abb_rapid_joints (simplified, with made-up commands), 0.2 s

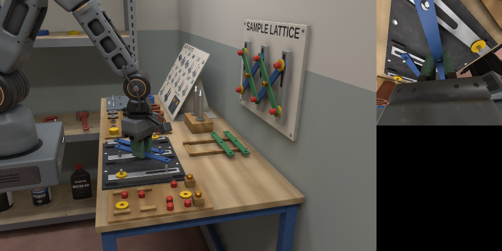R joints 14 22 127 0 31 34, 405 -87 59, 0 0 -100, -74 -67 0, 20. Torso joints 476. Base. Camera 298 -921 440, 26 90 -34, 96 -28 0
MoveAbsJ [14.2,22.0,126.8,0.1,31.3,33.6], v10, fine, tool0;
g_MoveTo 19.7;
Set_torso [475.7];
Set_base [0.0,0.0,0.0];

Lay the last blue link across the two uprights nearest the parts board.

MoveAbsJ [14.2,22.3,126.9,0.0,31.0,33.8], v20, fine, tool0;
g_MoveTo 0.0;
